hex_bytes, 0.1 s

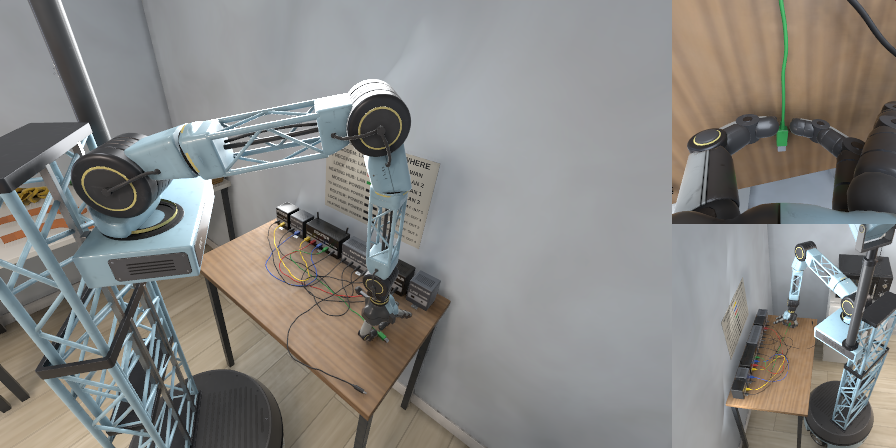R 185 875 667, 10 99 9, 77 -13 62, 13, tips 0 -19 158, 30 124 158, 0 17 160, -30 125 157. Base. Camera 881, 3 55 83, 100 -5 0

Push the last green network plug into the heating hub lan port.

800800800800800800F6D8008008008008008008007E0800800800800800800800
